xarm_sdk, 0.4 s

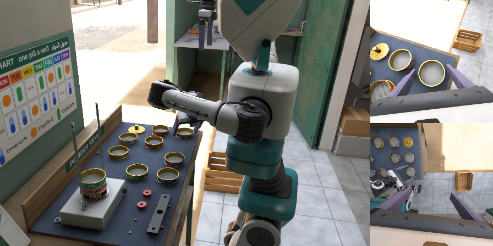R 373 -415 1279, 0 0 -100, 0 -100 0, 128. L 398 -223 899, 37 -44 -82, -77 -64 0, 100. Base. Camera -41 1078 1596, 29 -86 -43, -94 -33 3
right.set_servo_cartesian([372.9, -414.6, 1278.9, -180.0, 0.0, 0.0])
right.set_gripper_position(850)
left.set_servo_cartesian([398.1, -222.7, 898.6, -179.9, -34.9, -50.5])
left.set_gripper_position(665)
base.move(0.0, 0.0, 0.0)

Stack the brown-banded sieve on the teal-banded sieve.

left.set_servo_cartesian([398.0, -222.7, 898.5, -179.9, -34.9, -50.5])
left.set_gripper_position(410)
base.move(-0.1, 0.0, 0.0)
